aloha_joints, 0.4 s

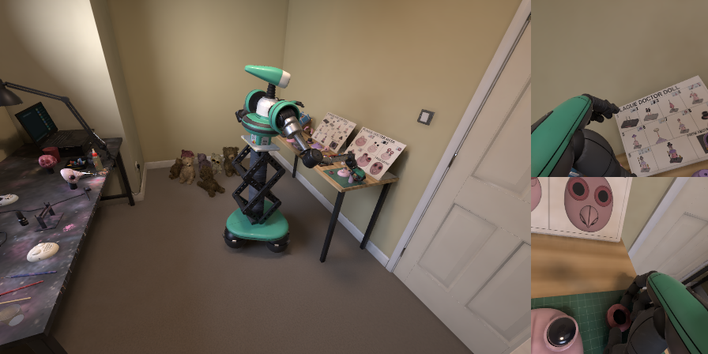R joints 19 50 -20 84 28 -54 61, 546 -441 2, 12 16 -98, 76 -65 -2, 18, tips 17 23 106, 17 68 108, 6 44 68, -10 41 60, -21 41 55. L joints -15 53 26 136 39 -42 39, 489 306 316, 63 -23 -74, -77 -9 -63, 96, tips 15 12 123, 21 -106 124, 4 -106 125, -13 -107 122, -28 -104 102. Torso joints 283. Base. Camera -687 -1365 782, 41 76 -50, 90 -44 6
[-0.254, 0.923, 0.462, 2.378, 0.678, -0.729, 0.678, 1.00, 0.015, 0.012, 0.123, 0.021, -0.106, 0.124, 0.004, -0.106, 0.125, -0.013, -0.107, 0.122, -0.028, -0.104, 0.102, 0.332, 0.879, -0.357, 1.466, 0.484, -0.944, 1.072, 0.19, 0.017, 0.023, 0.106, 0.017, 0.068, 0.108, 0.006, 0.044, 0.068, -0.010, 0.041, 0.060, -0.021, 0.041, 0.055, 0.283, 0.000, 0.000, 0.000]

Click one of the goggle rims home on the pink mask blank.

[-0.257, 0.922, 0.461, 2.377, 0.677, -0.726, 0.676, 1.00, 0.015, 0.012, 0.123, 0.021, -0.106, 0.124, 0.004, -0.106, 0.125, -0.013, -0.107, 0.122, -0.028, -0.104, 0.102, 0.333, 0.919, -0.333, 1.583, 0.505, -1.049, 1.103, 0.15, 0.017, 0.025, 0.106, 0.018, 0.064, 0.107, 0.006, 0.044, 0.066, -0.010, 0.041, 0.060, -0.021, 0.040, 0.054, 0.284, 0.000, 0.000, 0.000]
